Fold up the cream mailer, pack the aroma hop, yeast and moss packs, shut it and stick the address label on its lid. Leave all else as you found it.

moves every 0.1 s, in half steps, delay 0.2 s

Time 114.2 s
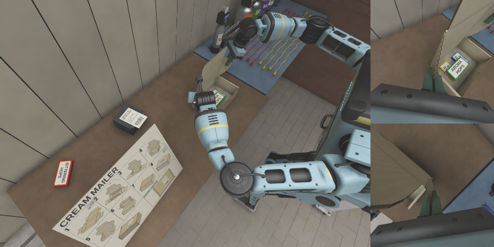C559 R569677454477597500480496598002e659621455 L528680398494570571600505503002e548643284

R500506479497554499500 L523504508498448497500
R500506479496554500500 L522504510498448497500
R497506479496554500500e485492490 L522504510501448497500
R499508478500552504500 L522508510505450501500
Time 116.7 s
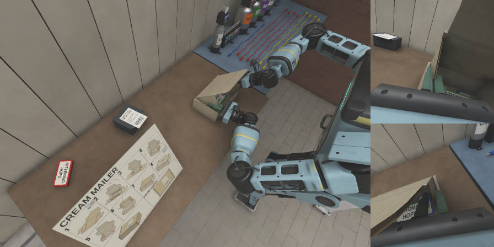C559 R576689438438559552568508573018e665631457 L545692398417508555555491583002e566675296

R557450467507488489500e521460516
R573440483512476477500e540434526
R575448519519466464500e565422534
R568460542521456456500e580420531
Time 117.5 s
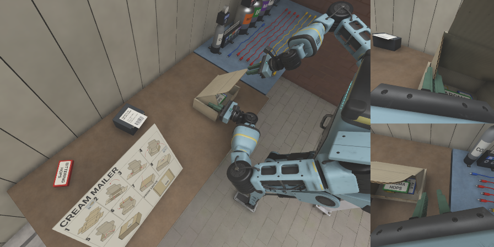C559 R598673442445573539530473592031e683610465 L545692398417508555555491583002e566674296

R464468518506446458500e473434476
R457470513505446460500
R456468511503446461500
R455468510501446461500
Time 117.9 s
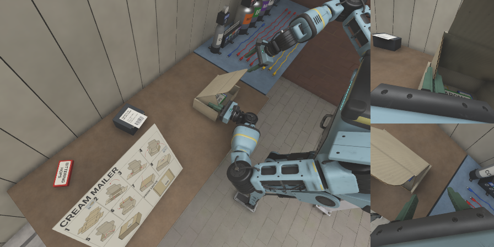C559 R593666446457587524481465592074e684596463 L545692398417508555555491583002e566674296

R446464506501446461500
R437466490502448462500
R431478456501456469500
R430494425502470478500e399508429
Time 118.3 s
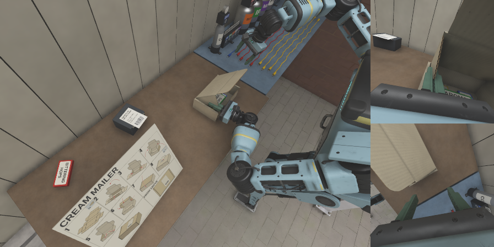C559 R581658447478597511438477575074e671593457 L545692398417508555555492583002e566674296

R431502411501486490500e409506425
R430504406e423508426
R432506405e431512424
R444510414
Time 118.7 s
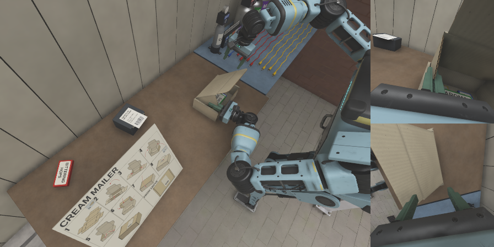C559 R566656431490599508422487561074e649595442 L545692398417508555555492583002e566674296

R479518443
R512530472
R523536487
R517542490
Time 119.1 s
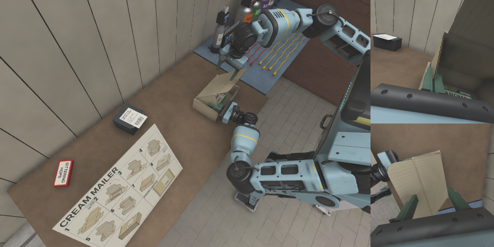C559 R558660415489599509422486562074e638597429 L545692398417508555555492583002e566674296

R510548494
R502554499e494520501
R492554507
R488550511501500502489
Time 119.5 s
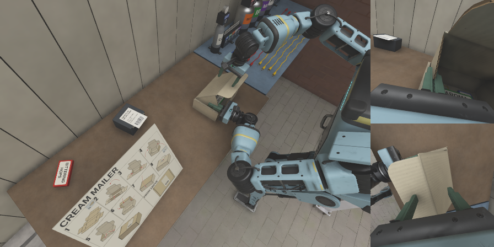C559 R562668413490599508422487562074e639600432 L545693398417506555554492583002e566675296

R486542512499500498500
R488532511497500495478
R487522510497500495500 L504500500502502499500
R487516510498500497500
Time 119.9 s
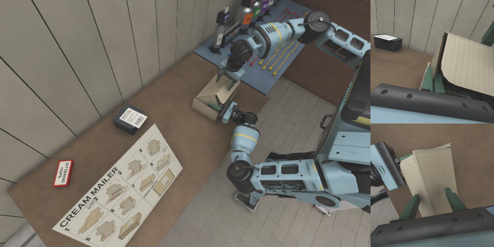C559 R560677414492600506422490562057e637605431 L544693398416507554554493584002e566675296

R492512507
hold
R495508507501502502500
hold
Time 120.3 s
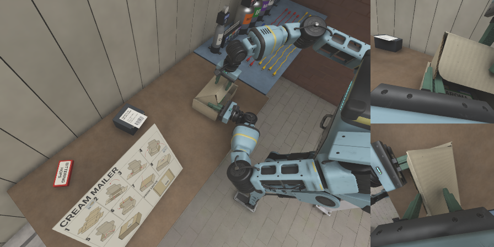C559 R559679415496600504421494561053e635609428 L544693398416507554554493584002e566675296

hold
L500500500500500500500
hold
L500500500
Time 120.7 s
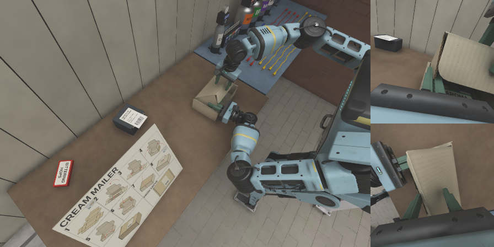C559 R559679415496600503421495562053e635610428 L544693398416507554554493584002e566675296

hold
R498502504 L500500500502502499514
hold
hold
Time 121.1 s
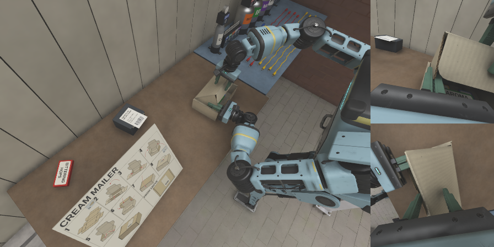C559 R558680415495600503422494562052e635610428 L544693398416507554553494584002e566675296

hold
hold
hold
L507500496
L540498477501502497500
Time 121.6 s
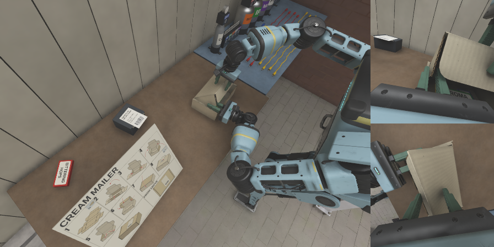C559 R558679415495600504422494562052e635610428 L544693398416507554554493584016e566675296

R499504503501500502500 L572494452e510514469
R504510500508500509500 L575492434e508512458
R509520495514500517500 L552492429497500502514e503504452
R510524494516500521500 L481496446474500510500e478476453
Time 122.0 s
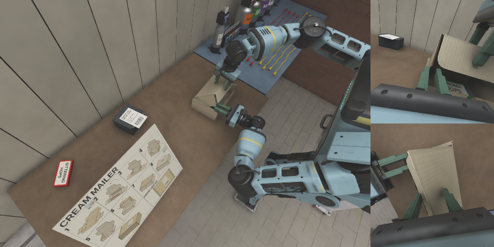C559 R558680415494600505422492562052e635610429 L555692391417508555555492583016e567676292

R510526494516500521500 L409500466450500517500e455446461
R510526494516500521500 L376502476440500520500e447432468
R510528494516500521500 L376504476438502521500e455434473
R509526495516500521500 L380502476437502522500e460436479
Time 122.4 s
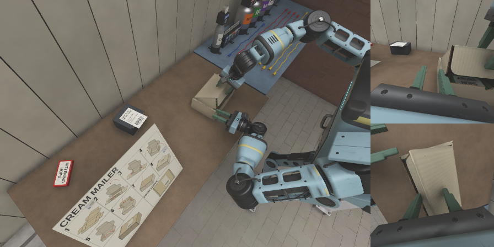C559 R561684413478596517424472559052e638605433 L546691380416514553555517582030e563671283

R507526496516500521500 L379500474437500522500e467440487
R505528497515500519500 L378500475437500520500e473446493
R505526497512500516504e495512496 L378500475437502520500e477450499
R505514497498502497500e501516506 L379500474438502521500e479454507
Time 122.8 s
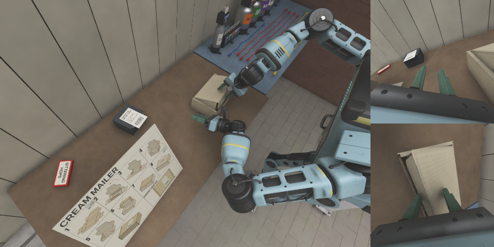C559 R562690412463588529430453555052e639603432 L520692375413522545548562562030e554658278

R505502497481502474507e503516510 L379500474438500521500e483460514
R508498493474500466500 L382500475437500520500e486466524
R508498491472500467504 L385496476440502520500e489470529
R510502490472500467500 L406498480452502516500e491480528
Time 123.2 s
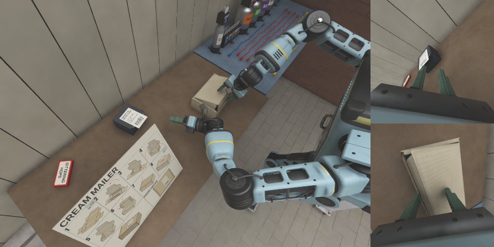C559 R563692411470592524428461557062e638605433 L493692370410526534536590525030e549648280

R509506492474500466500 L435500487465500511500
R508510493474500466500 L468502493481500506500
R504510495475500468500 L490496499
R504514495480500472500
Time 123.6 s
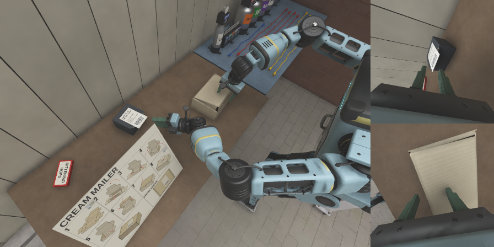C559 R565692410494600505422492562066e637611433 L474691366407526526525597494030e547643286

R502516496484500479500
R501518497490500487500
R501518497496500493500
R499512498
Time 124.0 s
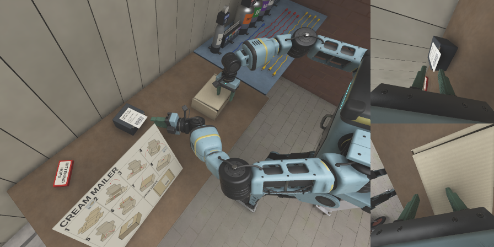C559 R566695409512599490423515562066e634621427 L474691366407526526525597493030e547643286

R499508498
hold
hold
hold
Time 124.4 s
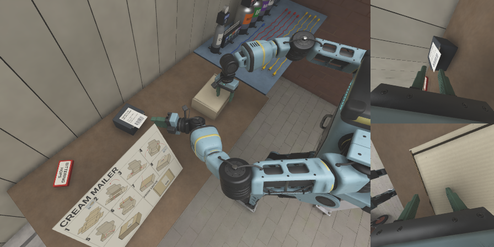C559 R566696409513599490423517562066e633623425 L474691366407526526525597494030e547643286

hold
R499472526500506504500 L484514504
R495442560503514510460e524454542 L467526510
R491444597509522516460 L461526513
R492468615511528519460 L461522513
R491478625510532522460 L459518512
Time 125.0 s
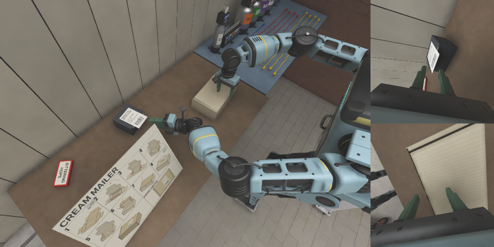C559 R566690415509599490426513566065e635619430 L470694366407526526525597494030e548645289

R489478622510530522464 L459510512500500500492
R492482599510524517500e529486530 L467506507
R494488570507518512500e519488517 L480502505499500498478
R498492538504510507500 L489500501
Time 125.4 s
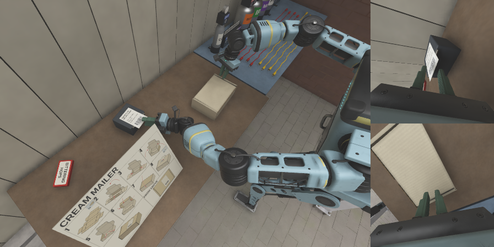C559 R564684441492600498441497581008e643615441 L461698369407526526525597494022e550648298

hold
hold
hold
hold
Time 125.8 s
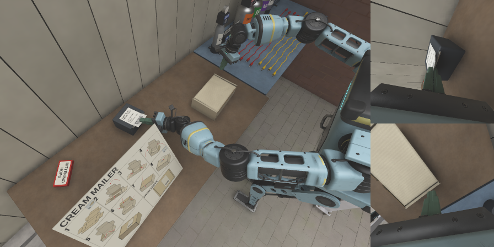C559 R563682451486599502449491585000e646613443 L459697370407526526525597493000e550648301

hold
R498500501 L503504498
L510500497
L516494496
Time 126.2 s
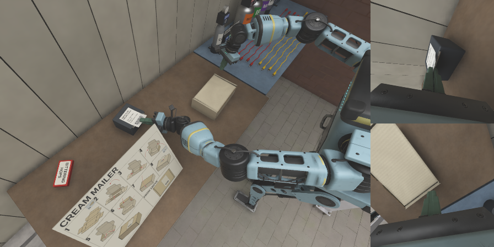C559 R563682451486599502449491585000e646613443 L459697370407525526524597493000e550648301

L520486495
L521466493e489472472
L525448495
L531428498
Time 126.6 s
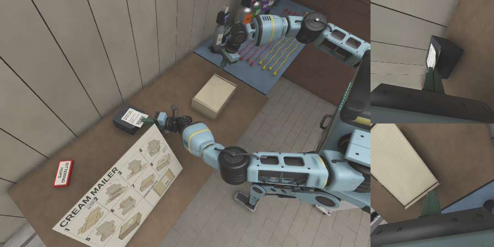C559 R563682451486599502449491585000e646613443 L461696369407526525525597493000e549647297

L542426506
L562448524500502500500
L580480544499504498500e497490506
L588500553e499498523
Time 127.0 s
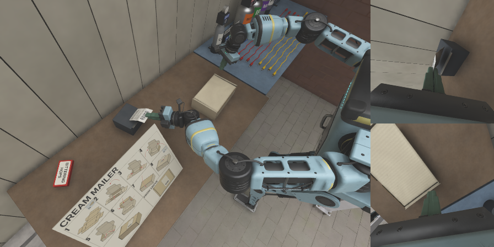C559 R563682451486599502449491585000e646613443 L469681369407526526525596493000e546638289

L588500553499502498500
L590500552499504498500
L590500552501504497500
L590502552501504497500e507508544
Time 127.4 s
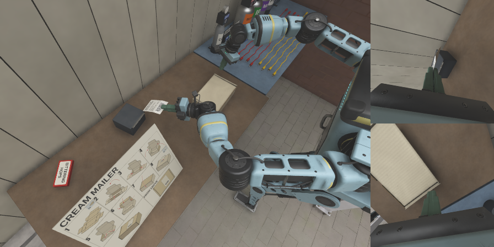C559 R563682451486599502449491585000e646613443 L487679379408528528526596492000e546638292

L590502552499504498500e510506550
L588500553499504498500e514510552
L588500553e516512556
L590502552499504498500e518514559
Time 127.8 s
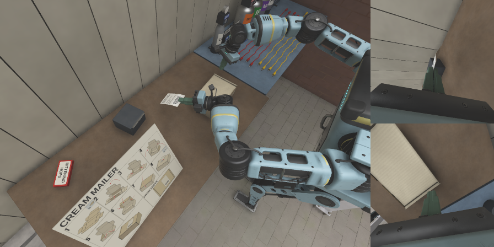C559 R563682451486599502449491585000e646613443 L507679391409529531528596491000e548640301

L590502552498504497500e522514559
L590500552e527514563
L590500552499504498500e532514565
L590502552499504498500e534514564
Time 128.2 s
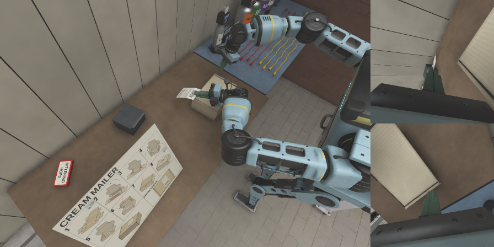C559 R563682451487599502449491585000e646613443 L527679402411531533529595489000e552643314

L590498552501504497500e539510565
L592502551e544512565
L586498550499504498500
L569502541
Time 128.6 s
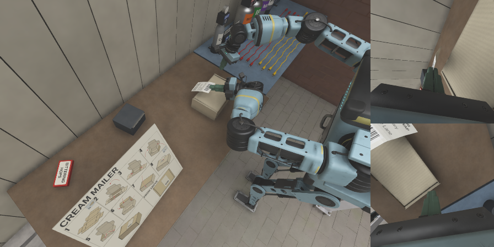C559 R563682451487599502449491585000e646613443 L547679414412533535531594488000e559646328

L546500529
L524500514
L509500504
hold
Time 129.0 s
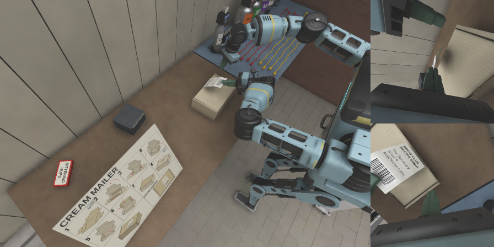C559 R563682451486599502449491585000e646613443 L562679422413534536531594487000e568648339

hold
L502520499
R495502496 L503542498
R473510474499498505500 L510552494
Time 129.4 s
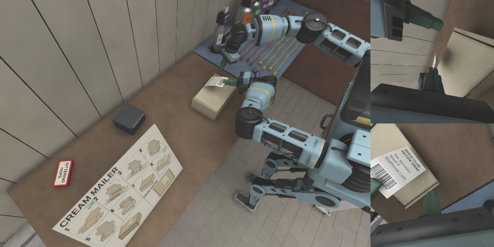C559 R563682451486599502449491585000e646613443 L563679423413534536531594487000e569648340

R448518449498494508500 L513550490e510520497
R438522436498494508500 L513542490
R439524438499494510500 L509534492
R451540450498496508500 L504524495
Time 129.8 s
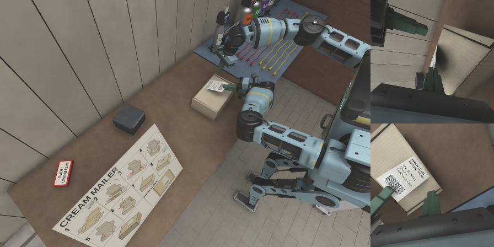C559 R557684446483599501447491584000e642616439 L565689422413534536531594487000e572653339

R465556463499498505500 L502516499
R481550479
R493532492
R500518500
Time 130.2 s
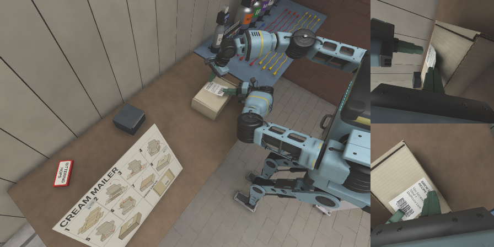C559 R547693434478598499445489583000e634625427 L566695421413534536531594487000e573656339

R503514501
hold
hold
hold
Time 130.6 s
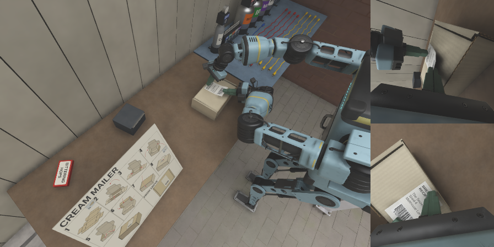C559 R546697433477597499445488583000e633627425 L566695421413534536531594487000e573656339

hold
R500510500 L502500499501502497510
R500508500 L502500499501502497509
L500500500502500499500
